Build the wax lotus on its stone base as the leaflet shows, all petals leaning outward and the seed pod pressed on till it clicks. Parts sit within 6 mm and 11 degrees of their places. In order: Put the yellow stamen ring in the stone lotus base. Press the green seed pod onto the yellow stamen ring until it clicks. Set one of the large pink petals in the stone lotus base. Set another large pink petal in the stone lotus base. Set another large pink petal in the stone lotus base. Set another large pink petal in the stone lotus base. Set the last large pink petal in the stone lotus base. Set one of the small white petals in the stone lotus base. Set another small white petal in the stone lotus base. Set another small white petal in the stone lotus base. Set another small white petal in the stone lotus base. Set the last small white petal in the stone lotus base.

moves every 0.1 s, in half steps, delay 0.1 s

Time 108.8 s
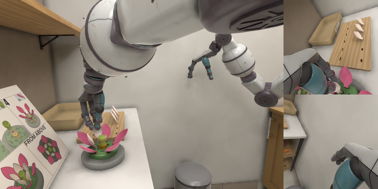C512 R586532521500600500434500575119t521486652i530630654m506630655e683561506 L455560401509599488573485433000t522451653i534434655m509433654e523480291

hold
L500504500
L500504500
L500506500
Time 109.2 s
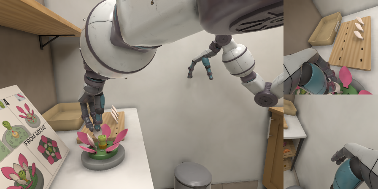C512 R586532521500600500434500575119t521486652i530630654m506630655e683561506 L455561401509599488573485433000t522451653i534434655m509433654e523480291

L500508500
L500510500
L500508500
L500508500
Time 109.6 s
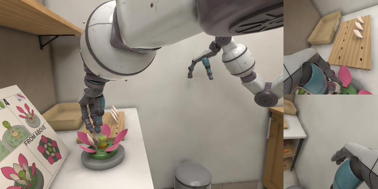C512 R586532521500600500434500575119t521486652i530630654m506630655e683561506 L455563401509599488573485433000t522451653i534434655m509433654e523481291

L500510500
L500510500
hold
hold
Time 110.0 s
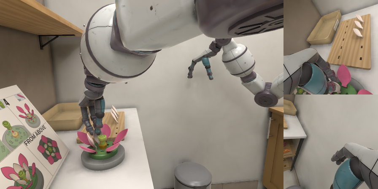C512 R586532521500600500434500575119t521486652i530630654m506630655e683561506 L455565401509599489573486433000t522451653i534434655m509433654e523481291

Lt501493498i499505498m499503499
Lt500498499i500502499m500501499
Lt500501500i500499500m500499500
hold
Lt500501500i499499500m500499500
Li500499500m500499500
Lt500503500i500497500m500496500
Lt500507500i501489501m500493500
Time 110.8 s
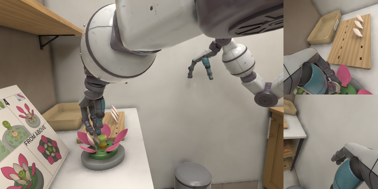C512 R586532521500600500434500575119t521486652i530630654m506630655e683561506 L455565401509599488573485433001t521454653i534432655m509432654e523481291

Li500493499
Lt500503500
Li499500499
hold
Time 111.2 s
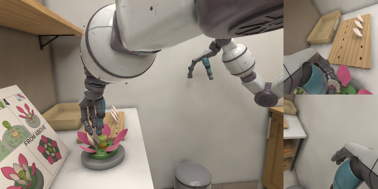C512 R586532521500600500434500575119t521486652i530630654m506630655e683561506 L455565401509599488573485433014t521459653i534425654m509425654e523481291

hold
L493470510t500503500i500497500m500497500e495486504
L491442526500498500500
L496444566498484496500
L506474604495470494500
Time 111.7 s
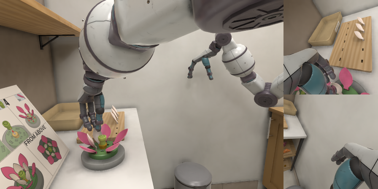C512 R586532521500600500434499575119t521486652i530630654m506630655e682561506 L454557405510599489574485435019t521461653i534422654m509422654e520478296

L510502622493454490500
L507510625492442487500
L509512623493436485500
L510510622496434485500e468494645
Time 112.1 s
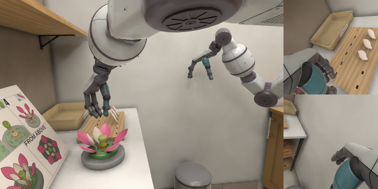C512 R586532521500600500434500575119t521486652i530630654m506630655e682561506 L456556431523597491591475466020t521462653i534422654m509422654e510477324

L511512617498442486500e477496642
L509510609498452489500e488498628
L509516586499470494500
L506516559500486500500
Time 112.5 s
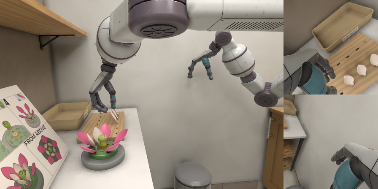C512 R586532521500600500434500575119t521486652i530630654m506630655e683561506 L459558456535594501594465505020t521462653i534422654m509422654e507476351

L504514528500494500500
hold
hold
hold
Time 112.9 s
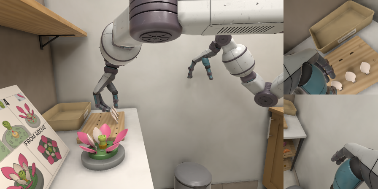C512 R586532521500600500434500575119t521486652i530630654m506630655e683561506 L460561461535594502593465509020t521462653i534422654m509422654e507477355

L498520499
L497538500498500499500
L497542500
L499532502
